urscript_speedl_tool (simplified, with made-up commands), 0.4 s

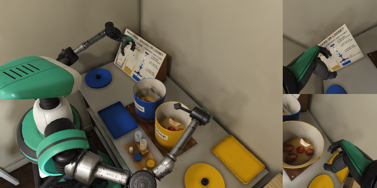R 261 863 550, -3 100 -4, 52 5 85, 46, tips 15 16 124, 24 77 126, 6 77 125, -10 41 65, -22 39 58. L -88 820 1072, 0 100 0, -73 0 -69, 60, tips 15 -9 124, 24 -84 125, 6 -84 125, -10 -40 66, -21 -40 59. Base. Camera 1898, 0 76 65, 100 0 0

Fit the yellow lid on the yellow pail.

right: speedl(in_tool([-0.163, -0.111, 0.173, -0.04, 0.01, 0.14]), a=5)
right: rq_move(133)
right: set_thumb([0.000, 0.000, 0.000])
right: set_index([0.000, 0.000, 0.000])
right: set_middle([0.000, 0.000, 0.000])
right: set_ring([0.000, 0.000, 0.000])
right: set_little([0.003, 0.000, 0.003])
left: speedl(in_tool([0.000, 0.000, 0.000, 0.00, 0.00, 0.00]), a=5)
left: rq_move(96)
left: set_thumb([0.000, 0.000, 0.000])
left: set_index([0.000, 0.000, 0.000])
left: set_middle([0.000, 0.000, 0.000])
left: set_ring([0.000, 0.000, 0.000])
left: set_little([0.000, 0.000, 0.000])
set_base([0.000, 0.000, 0.000])
